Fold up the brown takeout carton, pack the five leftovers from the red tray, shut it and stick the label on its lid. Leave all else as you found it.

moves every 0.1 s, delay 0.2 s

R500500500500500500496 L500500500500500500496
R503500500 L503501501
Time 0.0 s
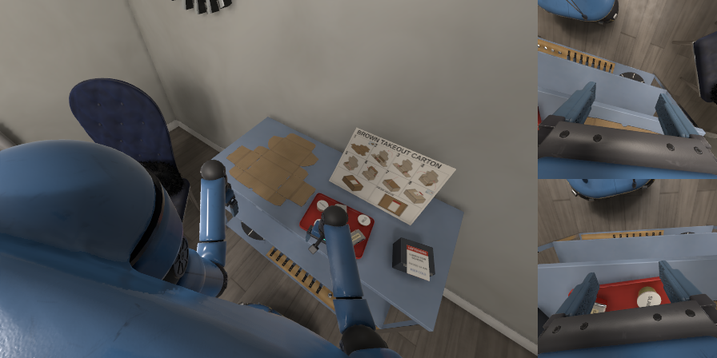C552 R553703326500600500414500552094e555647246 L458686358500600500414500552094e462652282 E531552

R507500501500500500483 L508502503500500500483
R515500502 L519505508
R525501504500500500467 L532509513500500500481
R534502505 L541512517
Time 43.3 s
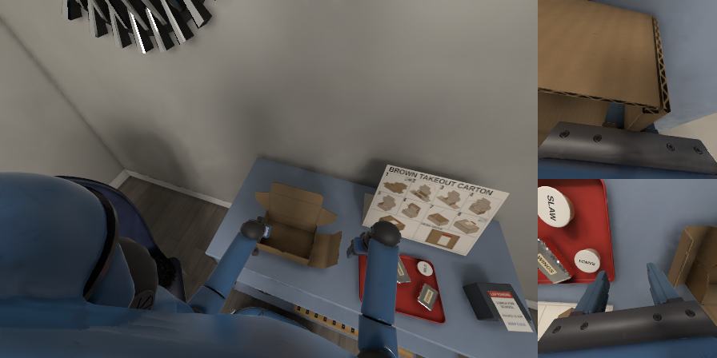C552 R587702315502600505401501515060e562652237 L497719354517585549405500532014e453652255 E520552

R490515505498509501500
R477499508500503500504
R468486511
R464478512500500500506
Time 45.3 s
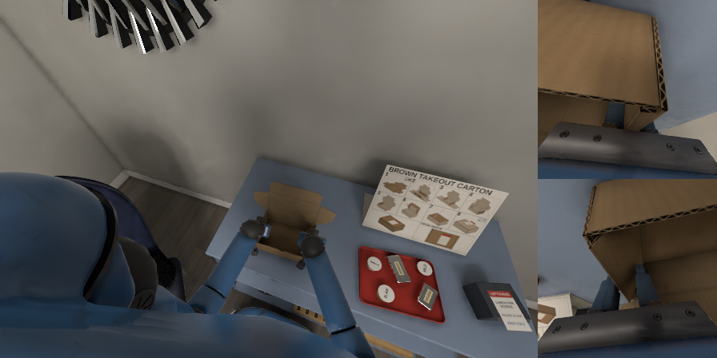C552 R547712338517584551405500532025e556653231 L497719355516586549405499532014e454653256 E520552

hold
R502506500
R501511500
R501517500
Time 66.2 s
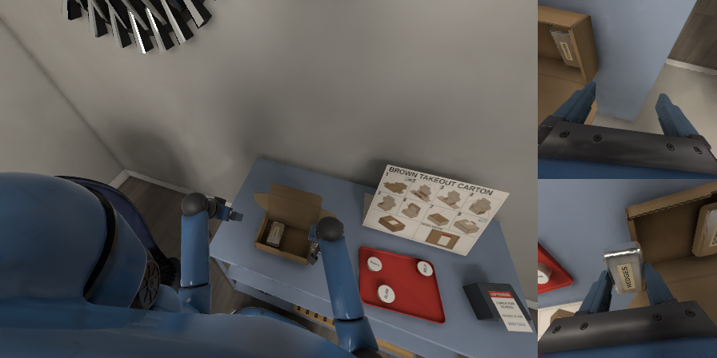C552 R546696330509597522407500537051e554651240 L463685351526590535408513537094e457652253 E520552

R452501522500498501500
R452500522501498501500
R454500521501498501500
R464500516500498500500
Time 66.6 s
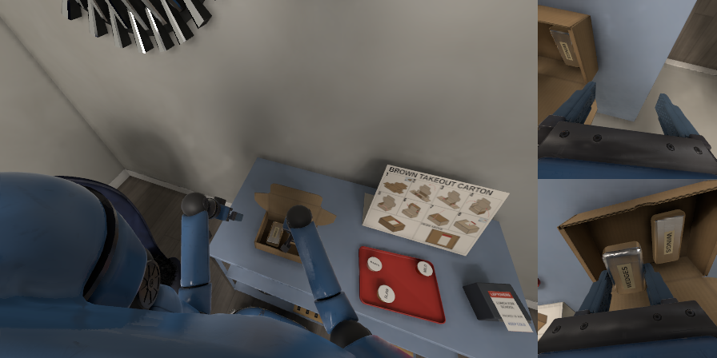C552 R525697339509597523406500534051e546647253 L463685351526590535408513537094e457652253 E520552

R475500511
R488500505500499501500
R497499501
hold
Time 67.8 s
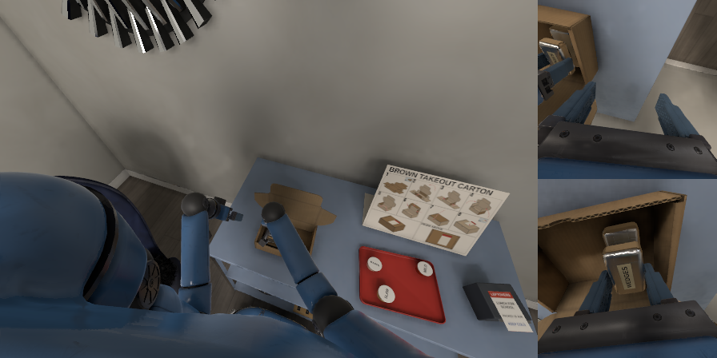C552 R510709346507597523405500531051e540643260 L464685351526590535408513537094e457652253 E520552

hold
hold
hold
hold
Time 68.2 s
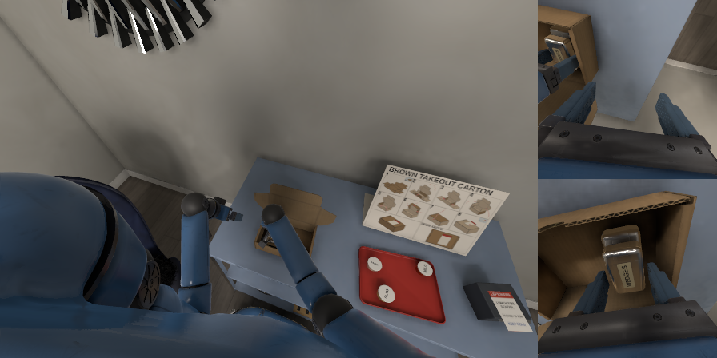C552 R510710346507597523405500532067e540643261 L464685351526590535408513537094e457652253 E520552

R501483499
R504468498
R519471493
R535482486
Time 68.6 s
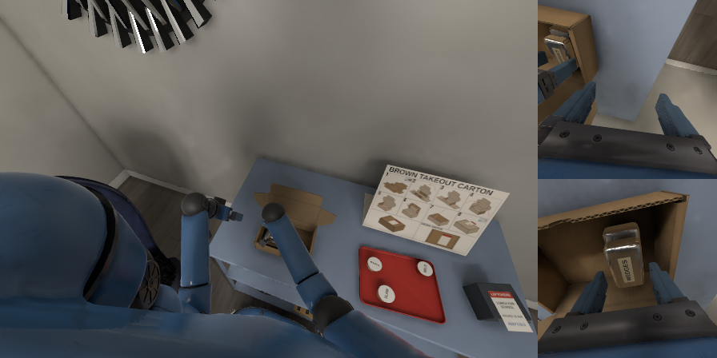C552 R511703346507597523405500531067e541644259 L464685351527590535408513537094e457652253 E520552

R544491483
R548497482500500500503
R549499481
R549499481
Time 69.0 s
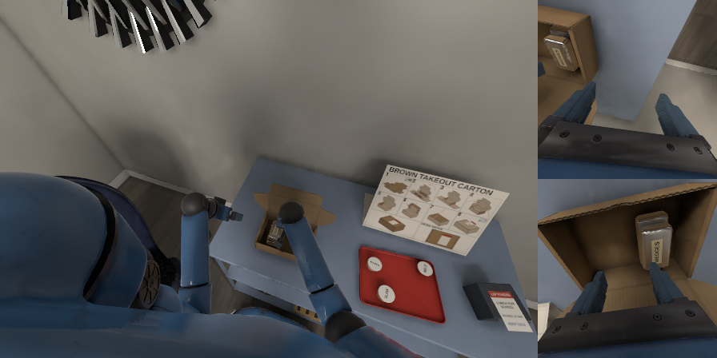C552 R529698339507597523405499531067e549649250 L463685351527590535408513537094e457652253 E520552

R548498481
R547498482500500499504
R548499482
R548499482
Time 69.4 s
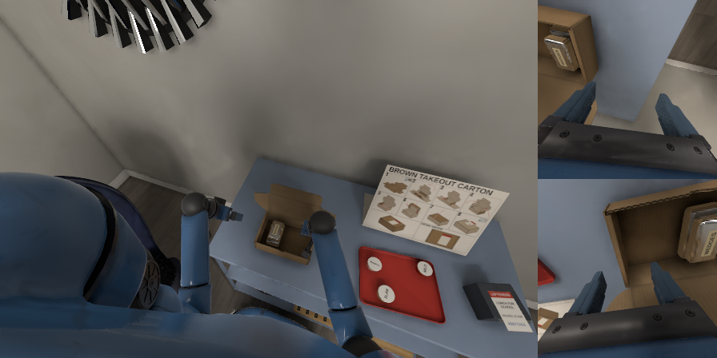C552 R551697331507597524405499531071e556652238 L464685351527590535408513537094e457652253 E520552

R548499482
R548499483
R548501485
R549503487
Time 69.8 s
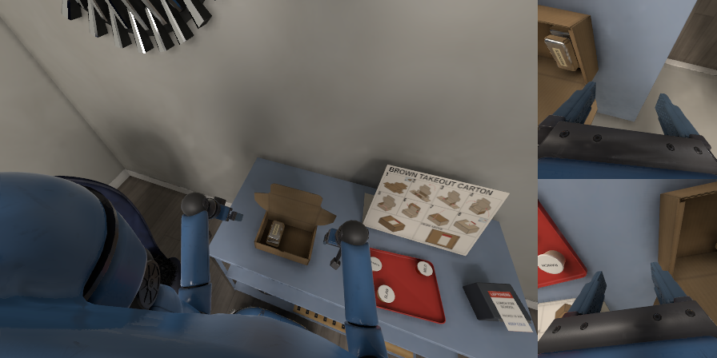C552 R572696323507597524405499531071e558652231 L463685351527590535408513537094e457652253 E520552

R550505489
R550507491
R550508492
R551507492
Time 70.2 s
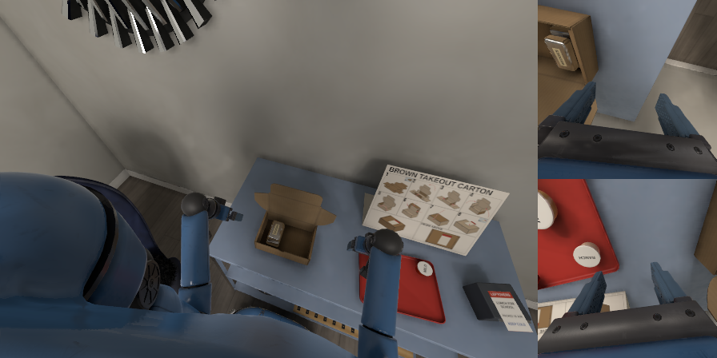C552 R594698318507597524405499531071e560652231 L464685351527590535408513537094e457652253 E520552

R550507493
R550507492
R550507492
R551507493
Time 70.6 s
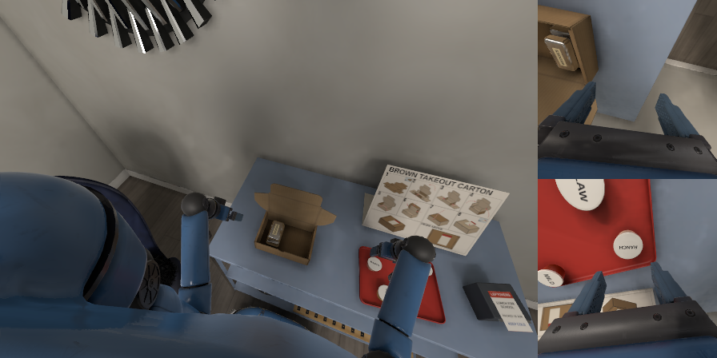C552 R616702314507597524405499531071e566652235 L463685351527590535408513537094e457652253 E520552

R550507493
R550507492
R549507492
R545506493
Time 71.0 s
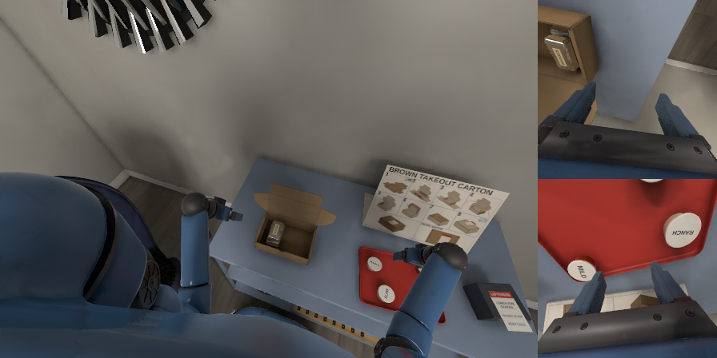C552 R641706310507597524405499531071e577649242 L463685351527590535408513537094e457652253 E520552

R535504495
R523502496
R511501498
hold
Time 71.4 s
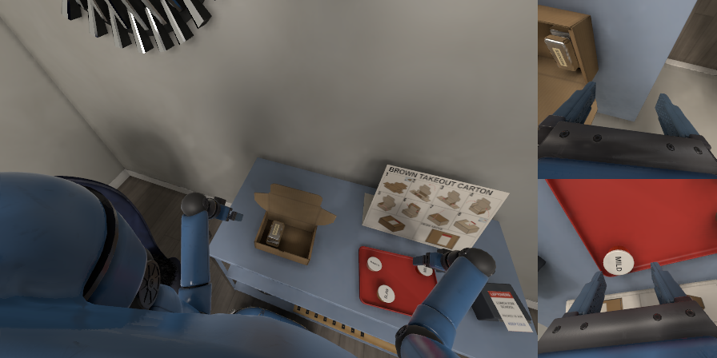C552 R654708308507597524405499531071e586645246 L463685351526590535408513537094e457652253 E520552

hold
hold
hold
hold
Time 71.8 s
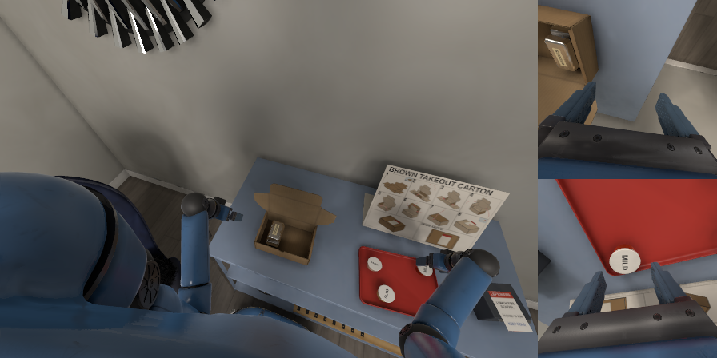C552 R655708308508597523405500531071e587645246 L464685351526590535408513537094e457652253 E520552

R499500500
hold
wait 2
R501511501
R501521501
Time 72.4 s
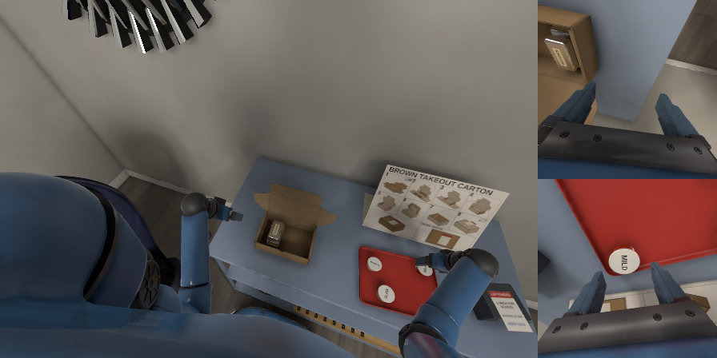C552 R655708308508597524405500531071e587645246 L464685351526590535408513537094e457652253 E520552

R501522501
R501518501
R500511500
hold
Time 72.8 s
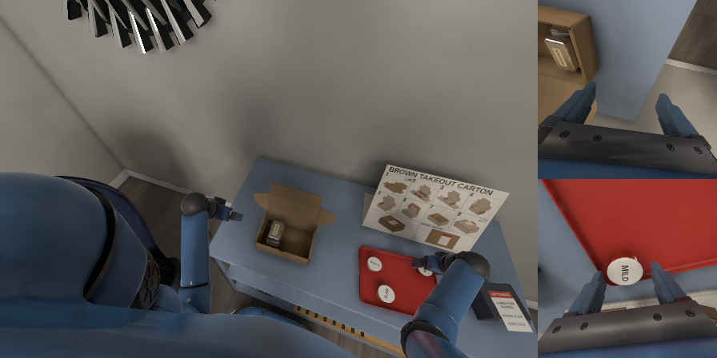C552 R655717309507597523405500531071e589644247 L463685351526590535408513537094e457652253 E520552

hold
R500499500500500500496
hold
R500500500
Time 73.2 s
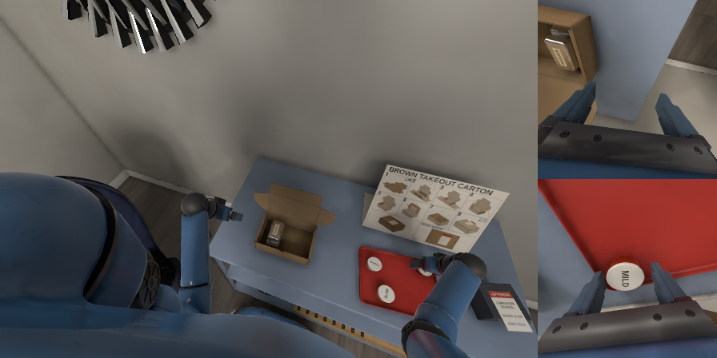C552 R655718309508597523405500531071e589644248 L464685351526590535408513537094e457652253 E520552

R499500500500500500496
R499500500500500500496
R500499500500500500496
R500499500500500500496
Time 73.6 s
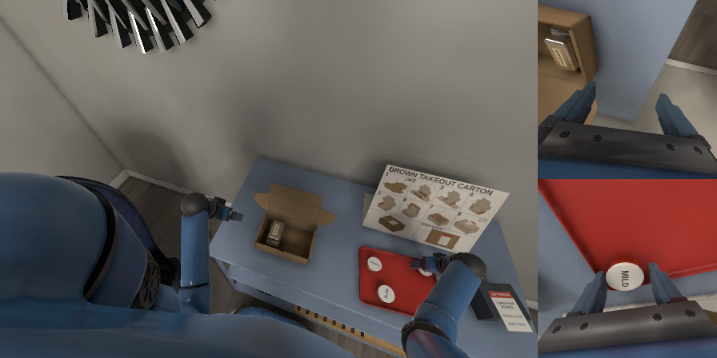C552 R655718309508597523405500531063e588644247 L463685351526590535408513537094e457652253 E520552

R500500500500500500496
R500500499500500500496
R500500500500500500496
R500500500500500500496
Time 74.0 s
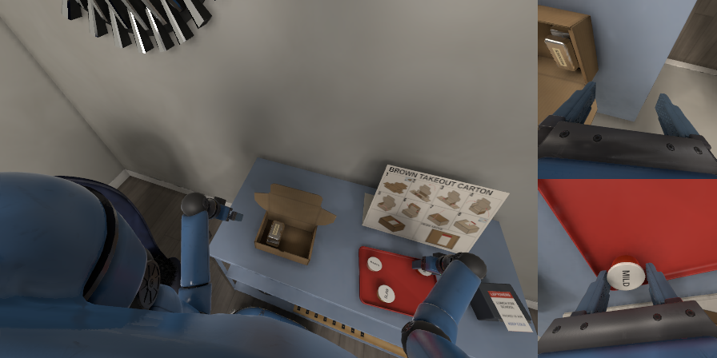C552 R655718309508597523405500531055e589644247 L463685351526590535408513537094e457652253 E520552

hold
R500500500500500500496
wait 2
R500485500
R499470500
R491461501
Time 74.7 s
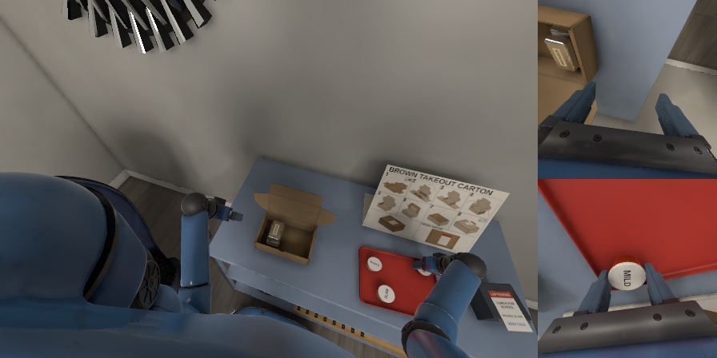C552 R655715309508597523405500531053e588644247 L463685351526590535408513537094e457652253 E520552

R480461503
R465474505
R453488507
R448495509
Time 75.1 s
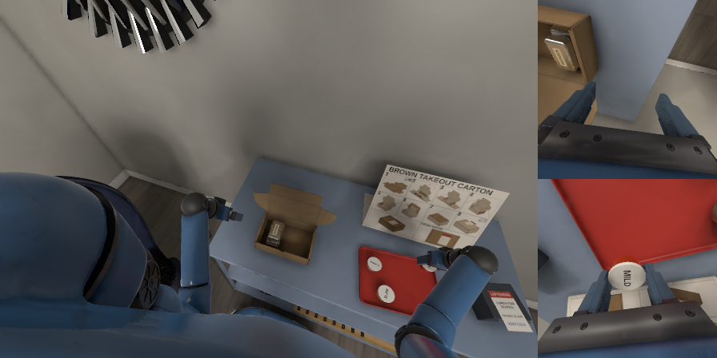C552 R649701310508597524405500531053e581647244 L463685351526590535408513537094e457652253 E520552

R448497509
R448498508
R448498508
R449497508
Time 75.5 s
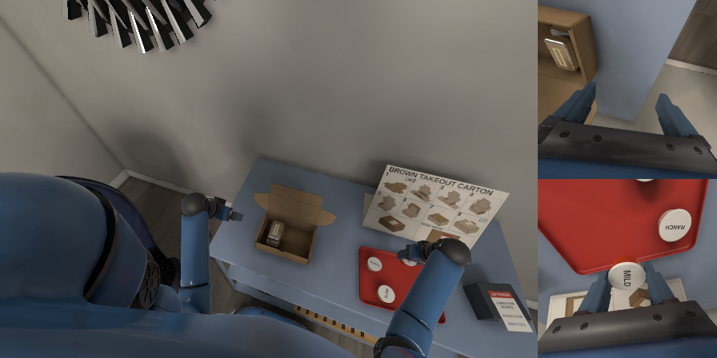C552 R626698313508597523405500531053e569651238 L464685351526590535408513537094e457652253 E520552

R448497509
R448498509
R449498508
R449497509
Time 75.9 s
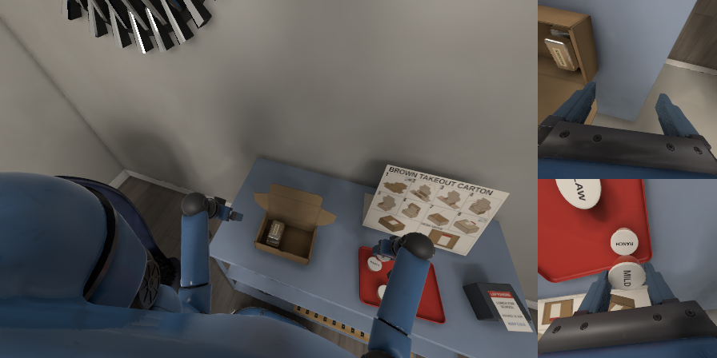C552 R603697317508597523405501531053e562652232 L463685351526590535408513537094e457652253 E520552

R449498511
R449499514
R450500517
R452500521
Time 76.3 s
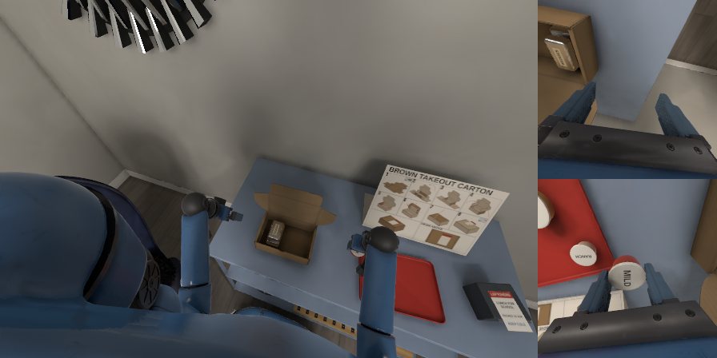C552 R581696321508597523405501532053e559652231 L463685351526590535408513537094e457652253 E520552

R453501523
R453502524
R453501525
R453500525
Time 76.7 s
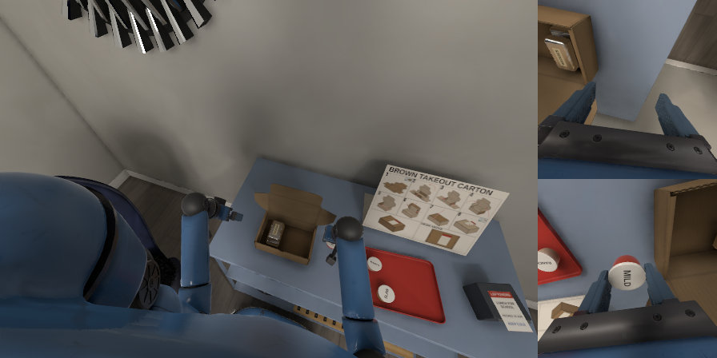C552 R559697330508597523405500531053e557651239 L463685351526590535408513537094e457652253 E520552

R455501523
R464501518
R475500513
R487499507
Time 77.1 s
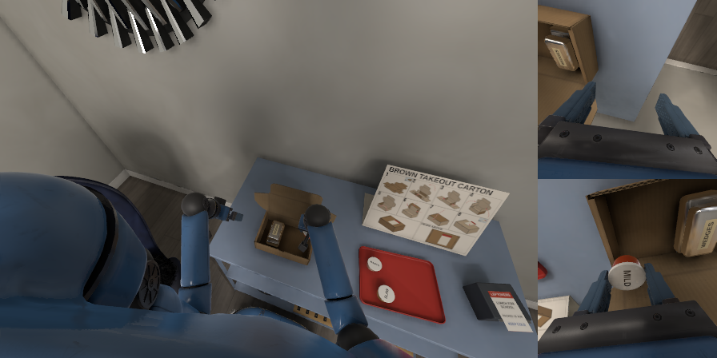C552 R539697340508597523405500531053e551649250 L464685351526590535408513537094e457652253 E520552

R496499502
hold
hold
hold
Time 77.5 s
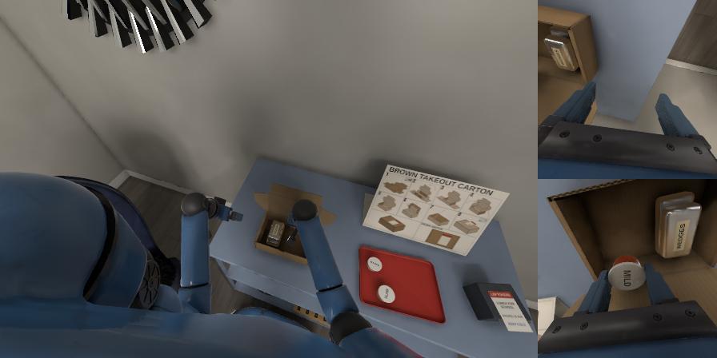C552 R534697343508597523405500531053e550648252 L463685351526590535408513537094e457652253 E520552

hold
R501515504
R502531507
R502538505
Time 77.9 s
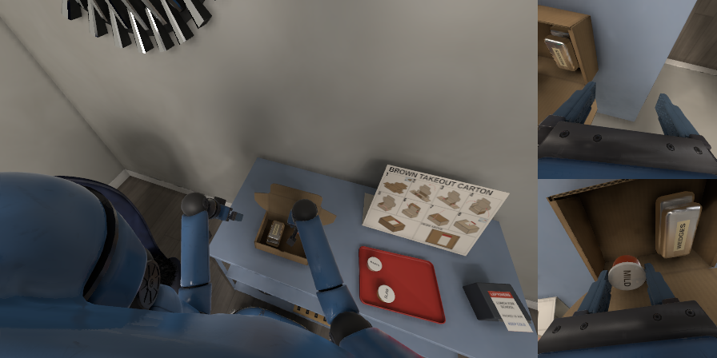C552 R534700344508597523405500531053e550648253 L464685351526590535408513537094e457652253 E520552

R501538501
R500528499
R500516499500500500517
R500507500
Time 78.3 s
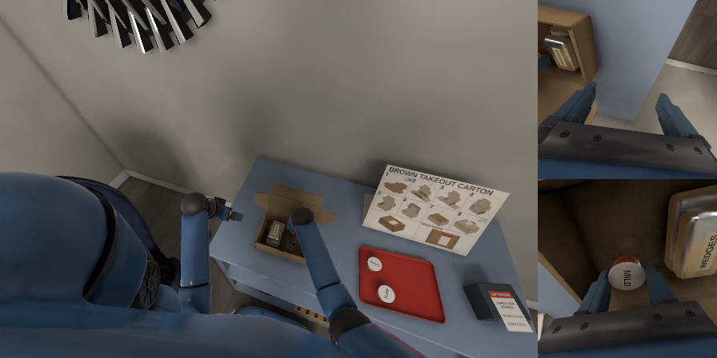C552 R535716345508597523405500531053e550647254 L463685351526590535408513537094e457652253 E520552

R500502500
hold
hold
hold
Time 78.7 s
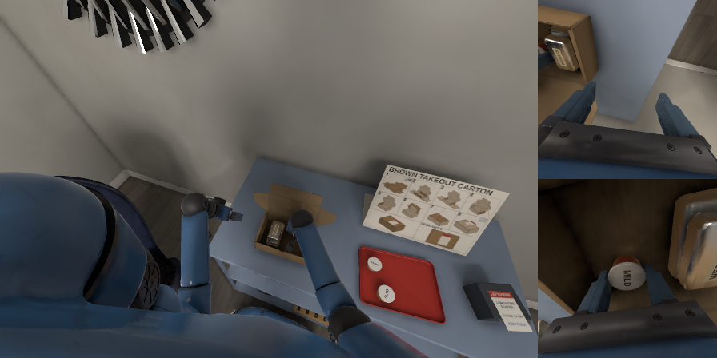C552 R535717345508597523405500531064e550647255 L464685351526590535408513537094e457652253 E520552

hold
hold
R499483497
R499466493
R502458489
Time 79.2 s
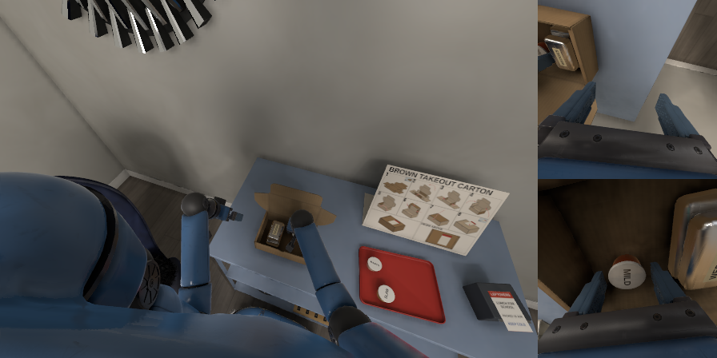C552 R535714345508597523405500531070e550647254 L464685351526590535408513537094e457652253 E520552

R509458485
R526472480
R541488477
R548496476
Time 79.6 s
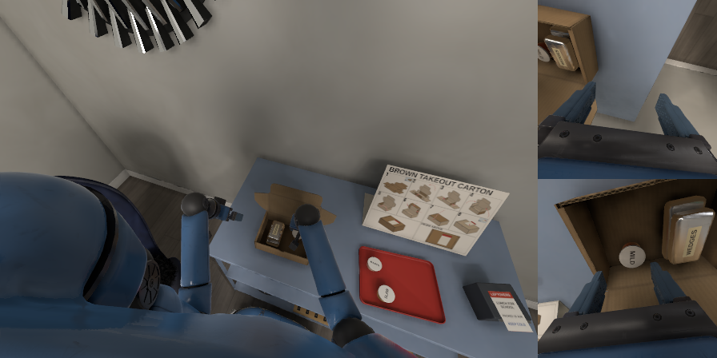C552 R543698337507597523405500531070e553650247 L464685351527590535408513537094e458652253 E520552

R549497476
R549499477
R549501478
R549505480
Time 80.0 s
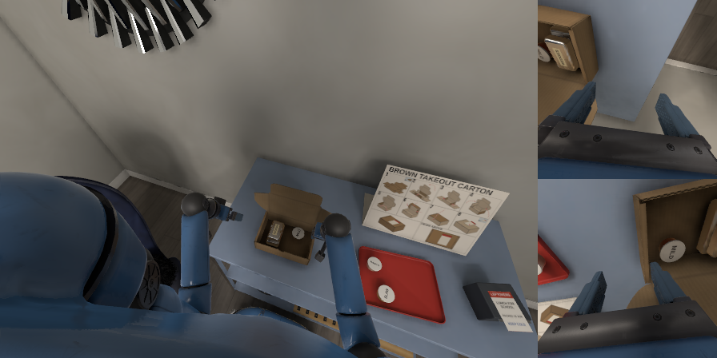C552 R564697327507597523405499531070e557652235 L463685351527590535408513537094e457652253 E520552

R549509482
R550512484
R550514485
R550515485
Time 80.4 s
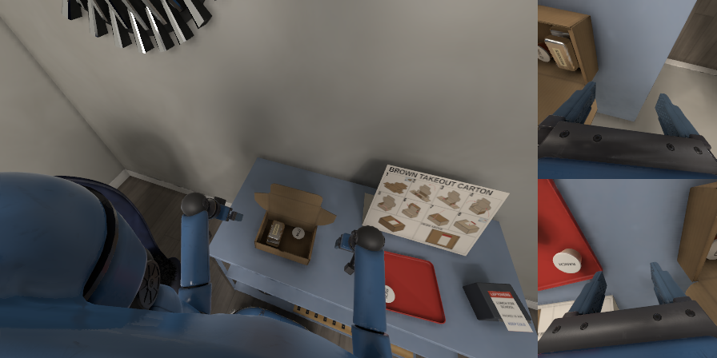C552 R586701319507597523405499531070e559653229 L464685351527590535408513537094e457652253 E520552

R548514486
R539511489
R529509492
R516505495
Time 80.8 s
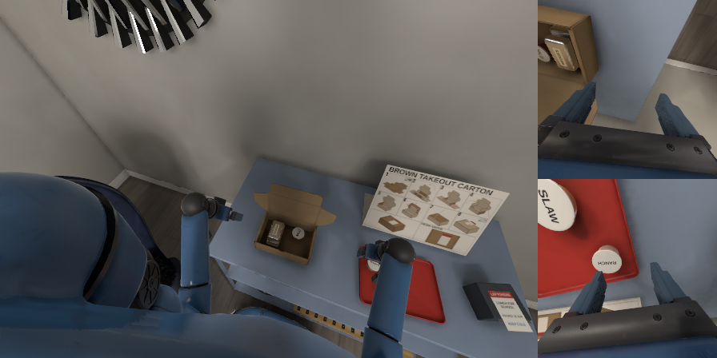C552 R603706314507597523405499531070e561652230 L463685351527590535408513537094e457652253 E520552

hold
R500499500
hold
R500501500
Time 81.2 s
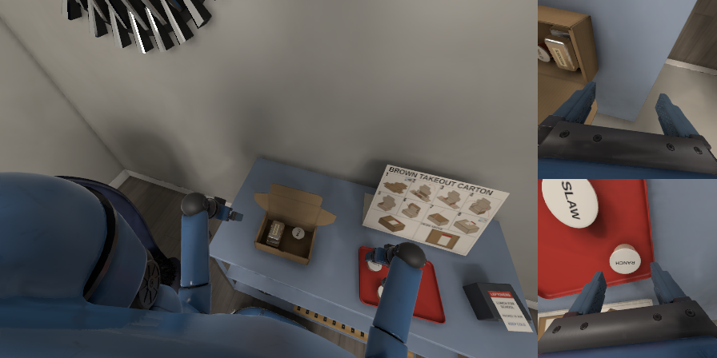C552 R607708313507597523405500531070e562652231 L463685351526590535408513537094e457652253 E520552

R500511500
R500521500
R500522500
R500518500
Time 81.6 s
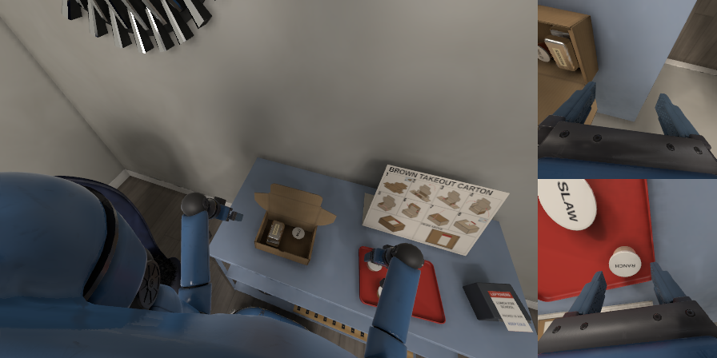C552 R607712313508597523405500531070e562652231 L464685351526590535408513537094e457652253 E520552

R499510500
R499503500
hold
R500500499500500500496
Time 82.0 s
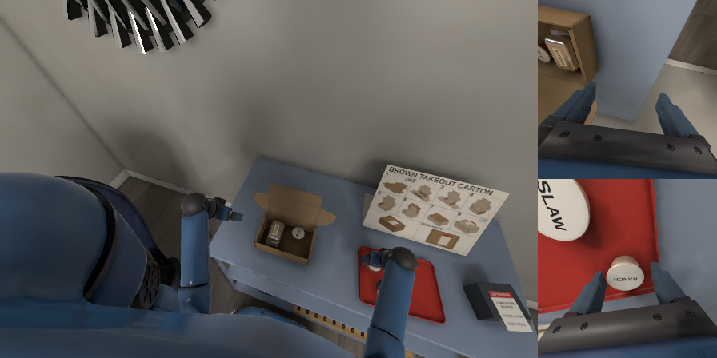C552 R607718313508597523405500531070e562652231 L463685351526590535408513537094e457652253 E520552

hold
hold
R500499500500500500496
hold
R500500500500500500496
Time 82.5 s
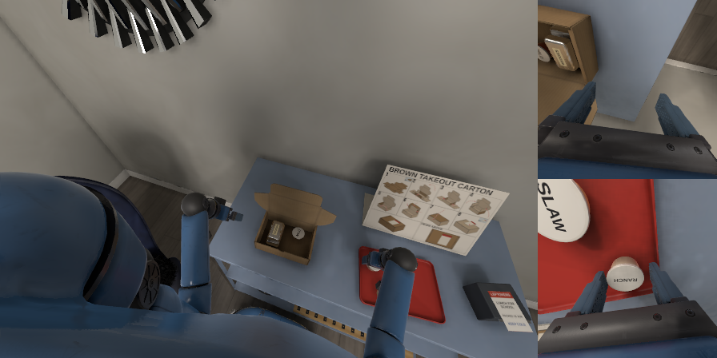C552 R607718313508597523405500531062e562652231 L463685351526590535408513537094e457652253 E520552

hold
R500500500500500500496
hold
R500499500500500500496
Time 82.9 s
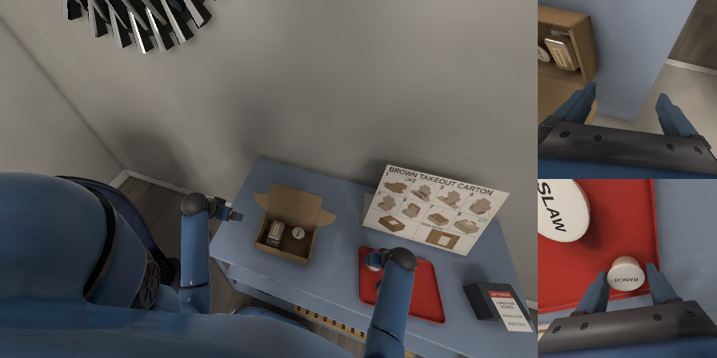C552 R607718313508597523405500531054e562652231 L464685351526590535408513537094e457652253 E520552

hold
R500500500500500500496
R500500500
hold
hold
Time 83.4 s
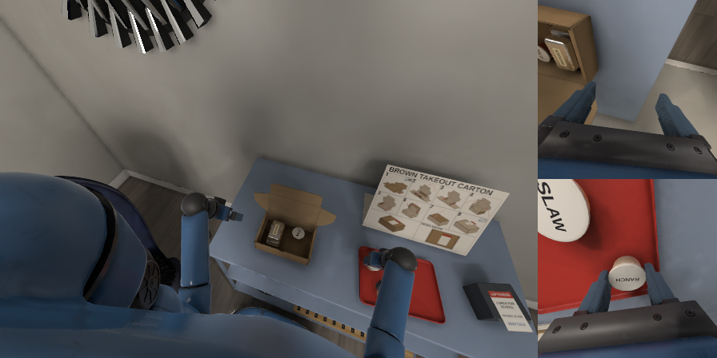C552 R607718313508597523405500531053e562652231 L463685351526590535408513537094e457652253 E520552

R500485500
R499470500
R492462502
R482460505
R468472509
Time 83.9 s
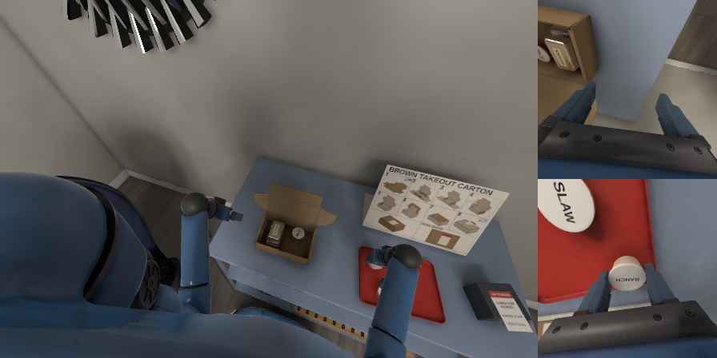C552 R606707313508597523405500531053e561652230 L463685351526590535408513537094e457652253 E520552

R457486513
R451493515
R450494515
R450495514
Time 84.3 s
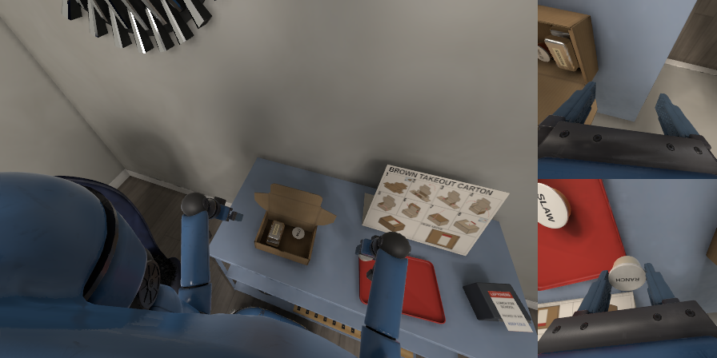C552 R589698318508597523405501532053e559653230 L464685351526590535408513537094e457652253 E520552

R450497513
R450498513
R449499512
R449501511
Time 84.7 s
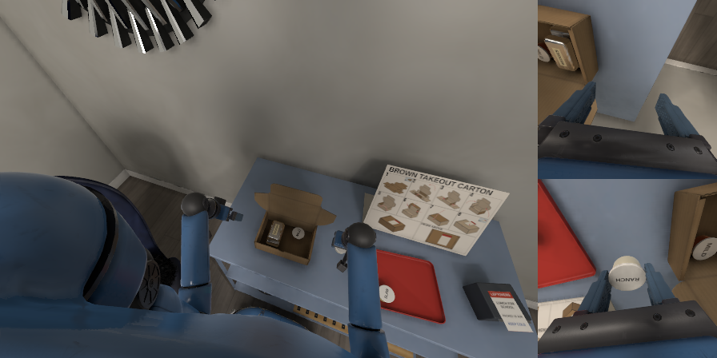C552 R567696324508597523405501532053e558652232 L463685351526590535408513537094e457652253 E520552

R449502510
R449502510
R451502510
R458501508
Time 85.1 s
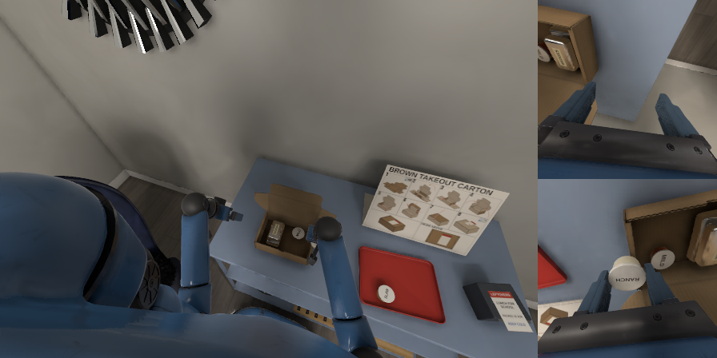C552 R544697329508597523405501532053e555652238 L464685351526590535408513537094e457652253 E520552

R469501506
R485500503
R496499501
hold
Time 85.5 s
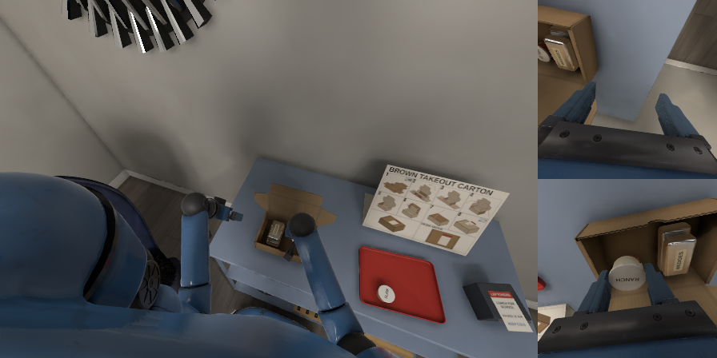C552 R531697331508597523405500531053e551650243 L464685351526590535408513537094e457652253 E520552

hold
R500500500
R500503500
R500516500
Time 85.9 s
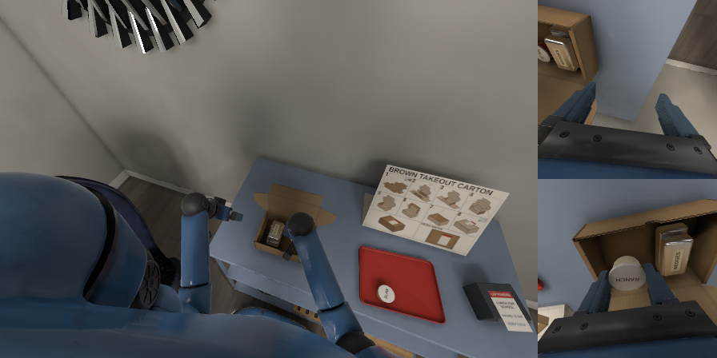C552 R530697331508597523405500531053e551650243 L463685351526590535408513537094e457652253 E520552

R500531500
R500538500
R500537500
R500526499
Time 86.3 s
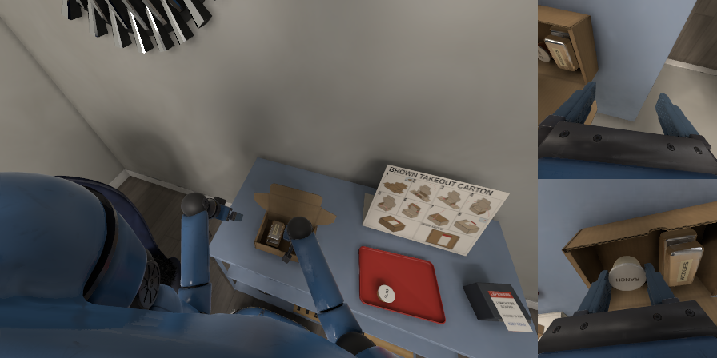C552 R530711331508597523405500531053e551651242 L463685351526590535408513537094e457652253 E520552

R500515499501500500516
hold
R500501500
hold
